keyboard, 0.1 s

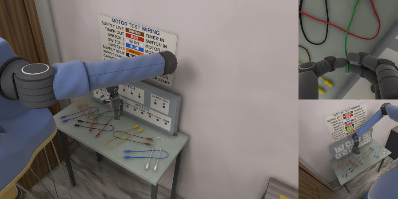R -174 1129 1286, 10 98 15, 5 -15 99, 1, tips 0 -15 159, 15 6 160, -15 13 161. Camera 1178, 2 61 79, 100 -3 0

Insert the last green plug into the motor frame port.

> r6 s2 k1 q6 x1 middle 0 -1 -1
